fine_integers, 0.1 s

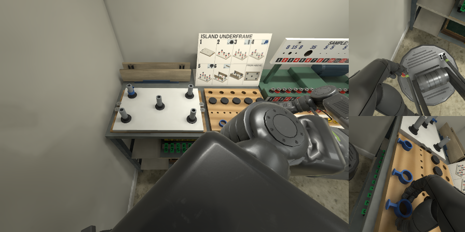R -44 -637 865, 0 0 -100, 89 45 0, 38, tips 15 19 124, 24 72 126, 7 72 125, -10 40 66, -22 39 59. L 100 145 789, -61 -35 -71, -75 -2 66, 96, tips 15 12 123, 21 -106 124, 4 -106 125, -13 -107 122, -28 -104 102. Base. Head -46 54. Camera 43 -55 1416, 40 -42 -81, -72 -69 1
-4372,-63672,86543,16405,26744,-3,3773,1528,1924,12449,2350,7196,12579,666,7200,12541,-1005,3992,6606,-2156,3900,5948,10041,14467,78924,18164,-15462,-3249,9600,1505,1201,12308,2108,-10566,12424,399,-10620,12530,-1253,-10690,12154,-2813,-10437,10222,0,0,0,-8032,9420

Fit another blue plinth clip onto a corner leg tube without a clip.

-4349,-63651,86616,16287,26804,33,2937,1528,2325,12449,2351,6545,12579,666,6696,12541,-1010,3989,6597,-2133,3896,5954,10048,14465,78933,18166,-15462,-3249,9600,1505,1201,12308,2108,-10566,12424,399,-10619,12530,-1253,-10690,12154,-2813,-10437,10222,-1,1,-1,-8007,9393
